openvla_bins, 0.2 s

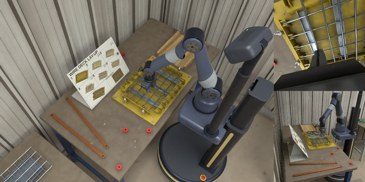R 76 -5 1577, 0 58 81, 60 -65 46, 5. Base. Camera 2220, 0 -58 -81

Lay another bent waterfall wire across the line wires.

127 130 132 128 128 128 0 128 128 128
